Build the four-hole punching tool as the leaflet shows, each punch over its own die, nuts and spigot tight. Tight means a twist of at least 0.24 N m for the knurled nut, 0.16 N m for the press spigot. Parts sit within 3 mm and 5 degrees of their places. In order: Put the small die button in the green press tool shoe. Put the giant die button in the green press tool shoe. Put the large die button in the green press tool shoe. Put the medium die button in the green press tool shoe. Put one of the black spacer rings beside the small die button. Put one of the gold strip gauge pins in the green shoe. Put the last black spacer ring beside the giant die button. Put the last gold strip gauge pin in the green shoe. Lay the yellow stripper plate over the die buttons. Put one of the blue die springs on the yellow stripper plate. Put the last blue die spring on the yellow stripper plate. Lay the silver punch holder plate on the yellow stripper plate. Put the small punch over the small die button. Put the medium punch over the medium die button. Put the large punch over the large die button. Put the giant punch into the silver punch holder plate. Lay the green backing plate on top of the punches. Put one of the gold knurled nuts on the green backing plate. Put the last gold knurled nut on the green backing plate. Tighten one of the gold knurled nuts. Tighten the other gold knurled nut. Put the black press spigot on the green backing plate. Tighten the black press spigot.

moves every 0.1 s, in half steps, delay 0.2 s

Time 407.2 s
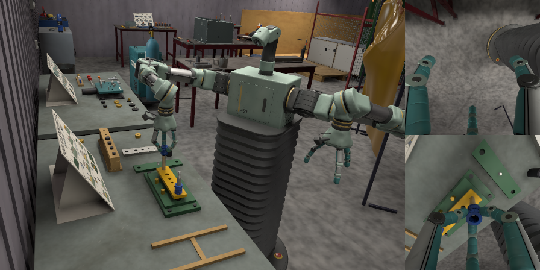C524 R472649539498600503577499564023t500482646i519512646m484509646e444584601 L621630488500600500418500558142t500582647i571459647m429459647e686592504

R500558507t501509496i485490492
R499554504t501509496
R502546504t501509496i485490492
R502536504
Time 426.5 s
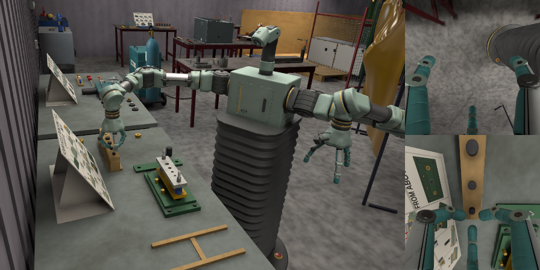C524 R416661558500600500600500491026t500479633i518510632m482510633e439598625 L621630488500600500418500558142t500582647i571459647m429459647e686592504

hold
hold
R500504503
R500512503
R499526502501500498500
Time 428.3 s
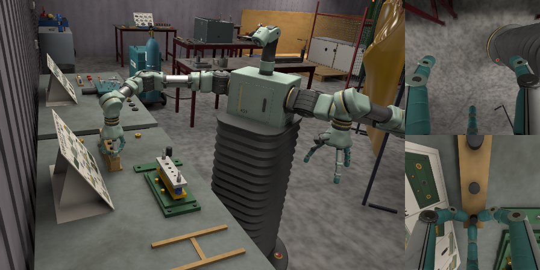C524 R415669557500600500600500491018t500483633i515509633m485509633e439601623 L621630488500600500418500558142t500582647i571459647m429459647e686592504

Rt500504500i496498500m504498500
Rt500504500i501500500m504498500
Rt500499500m504498500
Rt500500499i498498499m502499499
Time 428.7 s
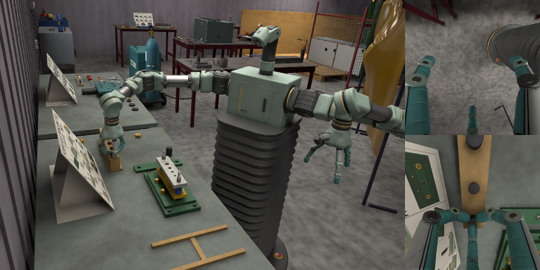C524 R415669558500600500600500491011t500487633i513507633m489507633e439601623 L621630488500600500418500558142t500582647i571459647m429459647e686592504

Rt500502498i493496497m504497497
R500500503t500506496i490495494m506496495
R500484503t500506497
R500464500
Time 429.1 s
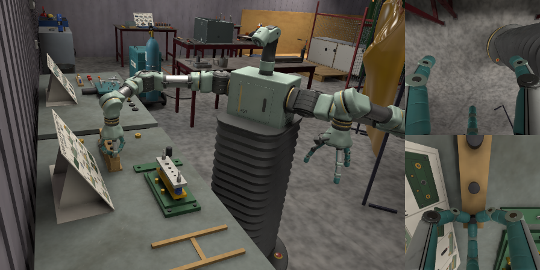C524 R415669557500600500600500491010t500487632i512507632m490505632e439602623 L621630488500600500418500558142t500582647i571459647m429459647e686592504

R499432502i492495495
R499406504
R502380504
R508368499
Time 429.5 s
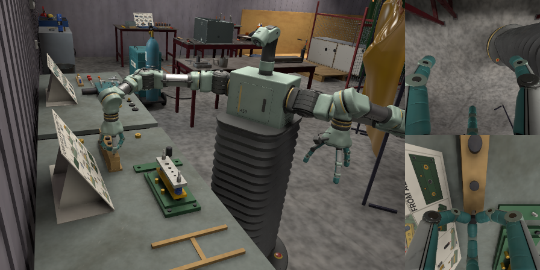C524 R415660557500600500600500491009t500488632i512507632m490505632e439597624 L620630488500600500418500558142t500582647i571459647m429459647e686592504

R534380478500496500500
R563406457500488500500t500503498i495496497m504499498
R595448437500474500500
R613478427500460500500
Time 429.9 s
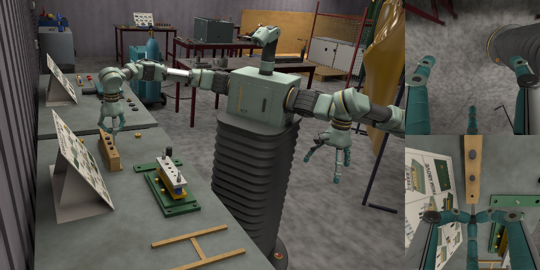C524 R419639554500600500600500494009t500488632i512507632m490505632e440586622 L621630488500600500418500558142t500582647i571459647m429459647e686592504

R622498422501448498500
R623504420501438498500
R623508420500432500500
R626510420500428500500
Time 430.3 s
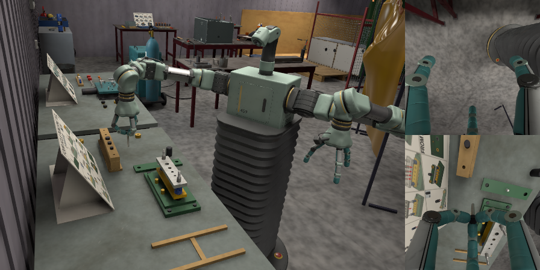C524 R440637540500600501597500523009t500487632i512507632m490506632e442584610 L621630488500600500418500558142t500582647i571459647m429459647e686592504

R623510420498430499500
R619508422498432499500
R616508422498440499500
R615512424500450500500
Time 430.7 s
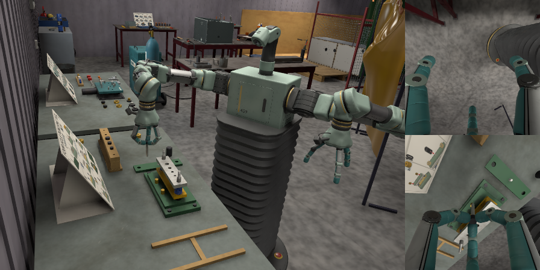C524 R462639525500600501579500562009t500487632i512507632m490506632e447584594 L621630488500600500418500558142t500582647i571459647m429459647e686592504

R606514430500464500500
R592514442498476499500
R565516461498486499500
R540518477
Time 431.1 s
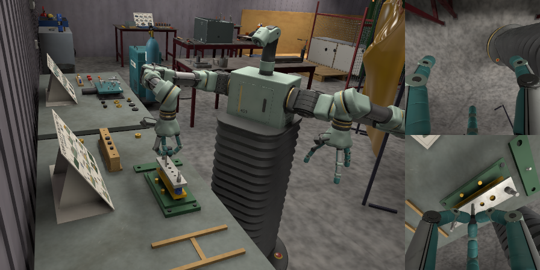C524 R481642512499600501560499580009t500487632i512507632m490506632e456584578 L621630488500600500418500558142t500582647i571459647m429459647e686592504

R518514493
R506506499
hold
hold
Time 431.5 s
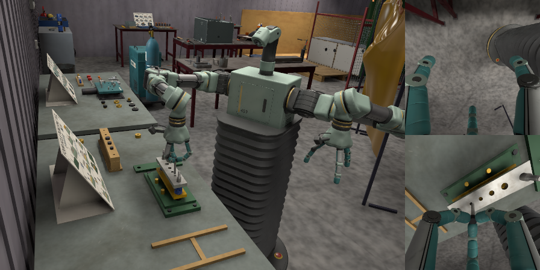C524 R486645509500600501558500581009t500487632i512507632m490506632e458586574 L621630488500600500418500558142t500582647i571459647m429459647e686592504

Ri494495496
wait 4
R498498506
hold
R496498505i494495495m504498497
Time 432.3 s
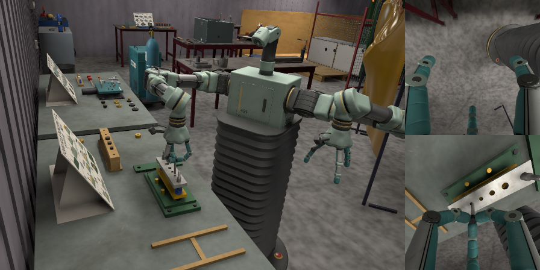C524 R486645509500600500558500581009t500487632i512507632m490506632e458586574 L621630488500600500418500558142t500582647i571459647m429459647e686592504

hold
Ri493495495
hold
Rm504498497
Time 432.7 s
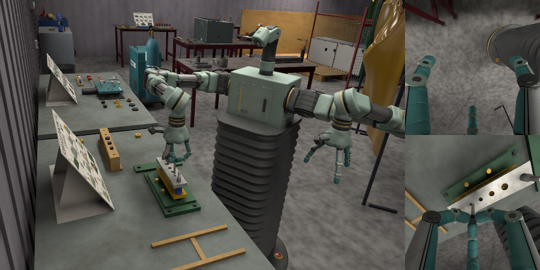C524 R486645509500600500558500581009t500487632i512506632m490506632e458586574 L621630488500600500418500558142t500582647i571459647m429459647e686592504

R502496501499500502500t500504497
R504496498498500503500m505497497
R505498496t500505497i493495495
R504498498496500502500
hold
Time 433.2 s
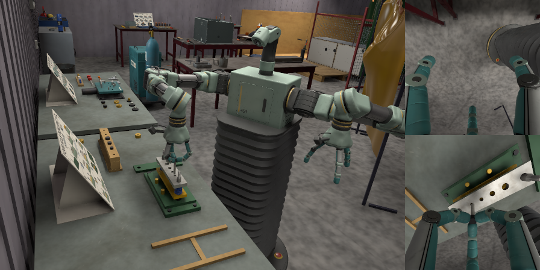C524 R486645508499600500558501581009t500487632i512506632m490505632e459586573 L621630488500600500418500558142t500582647i571459647m429459647e686592504

hold
R499498504500500500500
hold
hold
hold
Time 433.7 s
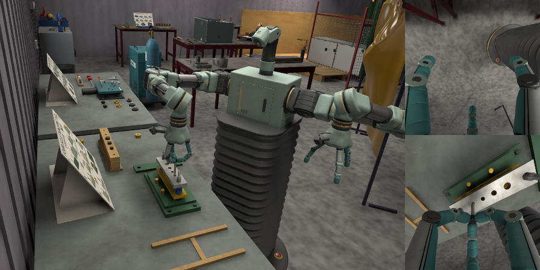C524 R486645508498600499558502581009t500487632i512506632m490505632e458586573 L621630488500600500418500558142t500582647i571459647m429459647e686592504

R502498504
R504500505i492494494
R504502505
R502502504
R499504504
R499504504
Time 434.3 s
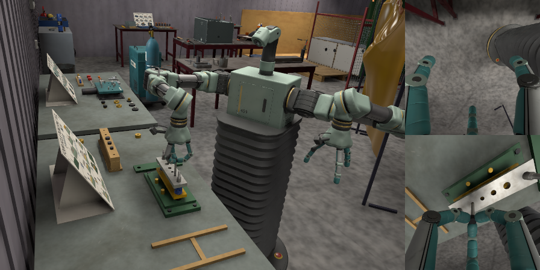C524 R487645508498600499558502581009t500487632i512506632m490505632e458586573 L621630488500600500418500558142t500582647i571459647m429459647e686592504

hold
R500500503
hold
hold
R500496503
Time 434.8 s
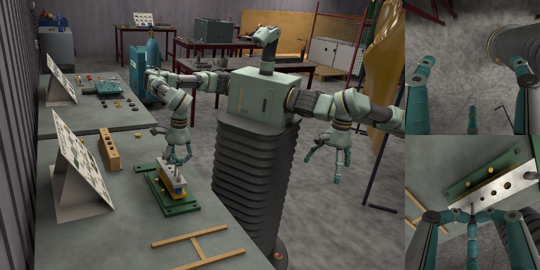C524 R487646508498600499558502581009t500487632i512506632m490505632e458587573 L621630488500600500418500558142t500582647i571459647m429459647e686592504

R500492503
R499490502
R497490500
hold
hold
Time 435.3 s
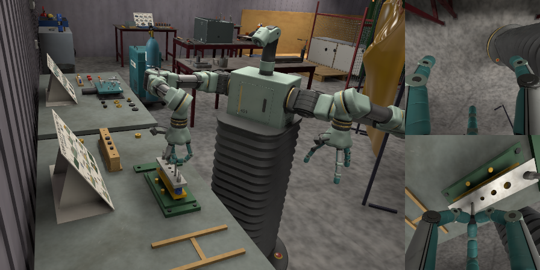C524 R487645508498600499558502581009t500487632i512506632m490505632e459586573 L621630488500600500418500558142t500582647i571459647m429459647e686592504

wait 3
R500500503
R500502503
R499504504
R498504503
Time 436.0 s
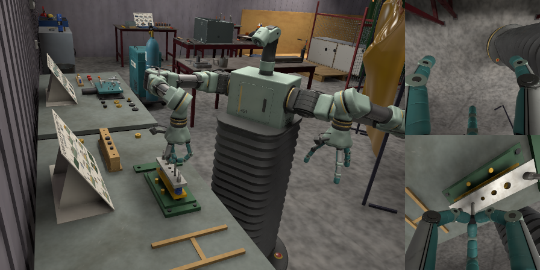C524 R487645508498600499558502581009t500487632i512506632m490505632e459586573 L621630488500600500418500558142t500582647i571459647m429459647e686592504

R498504506
R499504504
hold
hold
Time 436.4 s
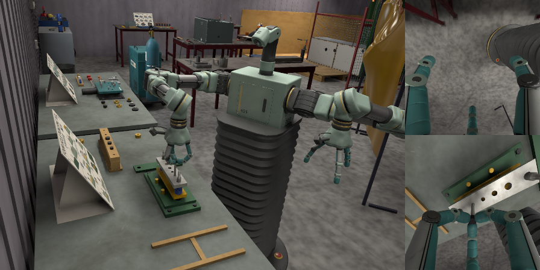C524 R486646508498600499558502581009t500487632i512506632m490505632e458587573 L621630488500600500418500558142t500582647i571459647m429459647e686592504

hold
R500508503
R500516503
R500528503
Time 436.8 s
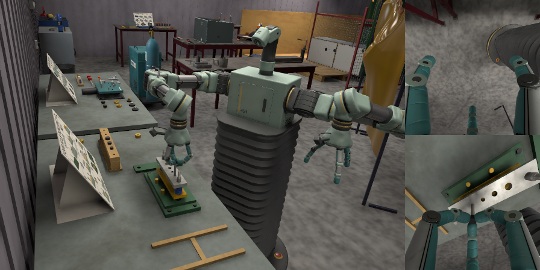C524 R486647508498600499558502581009t500487632i512506632m490505632e458587573 L621630488500600500418500558142t500582647i571459647m429459647e686592504

R500532503
R500534503
R500534503498500499500
R499530504
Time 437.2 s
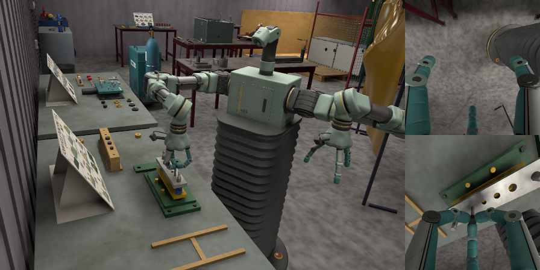C524 R487653508498600499558502581009t500487632i512506632m490505632e458591573 L621630488500600500418500558142t500582647i571459647m429459647e686592504

R499526504
R499520504
R499516504
R500510503
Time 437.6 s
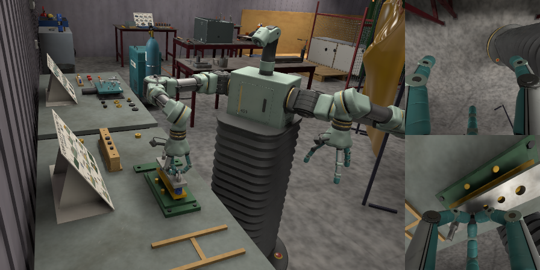C524 R487658508499600498558502581009t500487632i512506632m490505632e458595573 L621630488500600500418500558142t500582647i571459647m429459647e686592504

hold
hold
hold
hold
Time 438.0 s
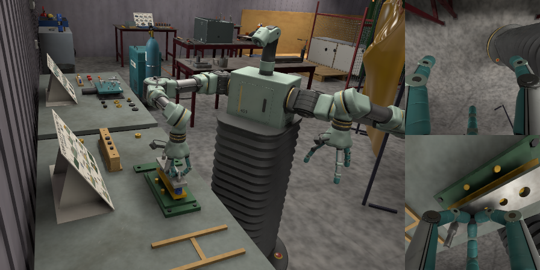C524 R487660508499600498558502581009t500487632i512506632m490505632e458596573 L621630488500600500418500558142t500582647i571459647m429459647e686592504

hold
R499498502500502500500t500503498i496497497m502499498
R499498502500504500500t500501500i499500500m501500500
R499498502500506500500t500498500i501501500m499501500
R499496502500506500500t500497500i502501500m498501500
R498496503500506500500t500497499i502501499m497501499
R498494503500506500500m498501500
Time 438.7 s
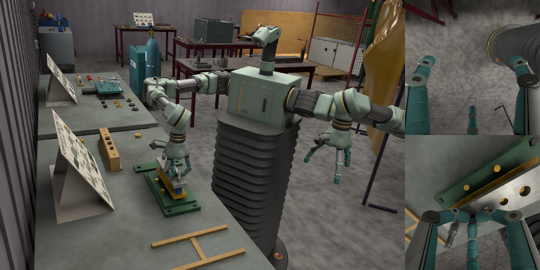C524 R486660508499600499561502580013t500485632i513508632m489506632e458596573 L621630488500600500418500558142t500582647i571459647m429459647e686592504

R496482505
R493468510t500500501m498502501
R468464529500506500500t500500501i500500501
R439470551500510500500
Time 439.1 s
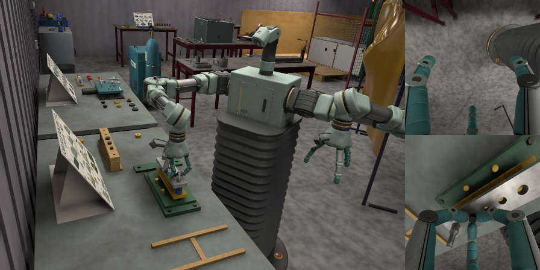C524 R486658508499600499563502578016t500483632i515508632m487507632e458594573 L621630488500600500418500558142t500582647i571459647m429459647e686592504

R412484574500518500500t500499500
R401498588498526499500
R396504592498534499500
R395506589501540498500
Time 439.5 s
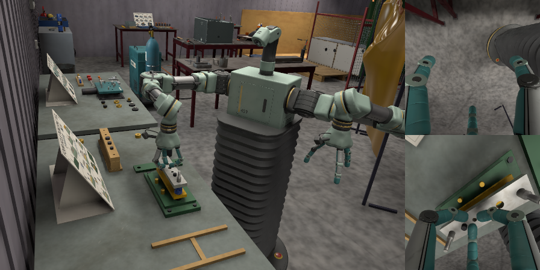C524 R473654519498600499570502571018t500483632i515508633m485508632e450592586 L621630488500600500418500558142t500582647i571459647m429459647e686592504

R401502581501544498500
R408498576501544498500
R415496573500544500500
R419498571500546500500
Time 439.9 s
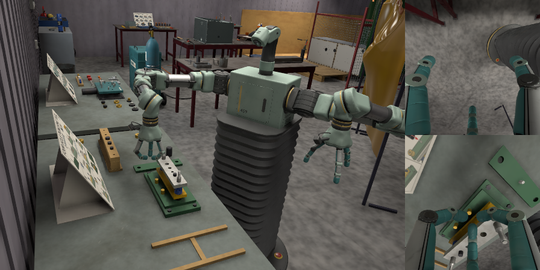C524 R455655533499600499586501551018t500482632i515508633m485508632e443594604 L621630488500600500418500558142t500582647i571459647m429459647e686592504

R417500573501546498500
R416502575501544498500
R412504576501544498500
R409504577502544501500
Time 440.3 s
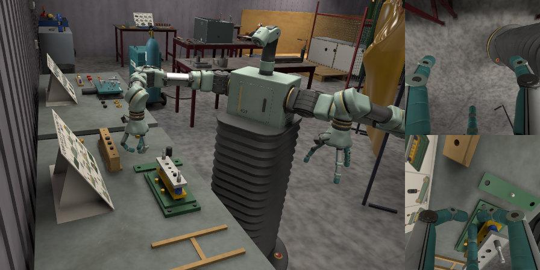C524 R440655546500600499597500525018t500482632i515508633m485508632e440595617 L621630488500600500418500558142t500582647i571459647m429459647e686592504

R403504582503540500500
R398504586501536498500
R399510584500528500500
R408516576500520500500
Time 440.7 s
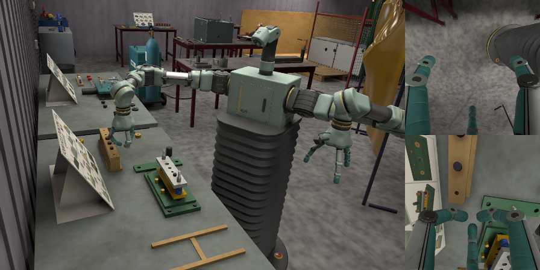C524 R423657560501600500600499500018t500482632i515508633m485508632e439596629 L621630488500600500418500558142t500582647i571459647m429459647e686592504

R436524552
R465526529
R489520512
hold
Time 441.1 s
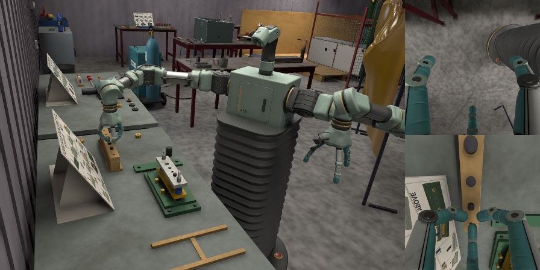C524 R410661570501600500600499491018t500482632i515508633m485508632e439598634 L620630488500600500418500558142t500582647i571459647m429459647e686592504

hold
hold
hold
R502498501500502500500
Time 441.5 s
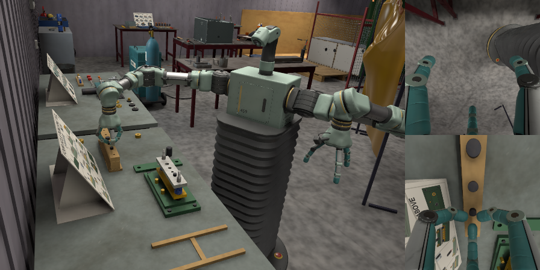C524 R409662571501600500600499491018t500482632i515508633m485508632e439598635 L621630488500600500418500558142t500582647i571459647m429459647e686592504

R502500501t500496500i504503500m496503500
R503508500
R503518500499500502500m496502500
R503528500i502501500
R500530500
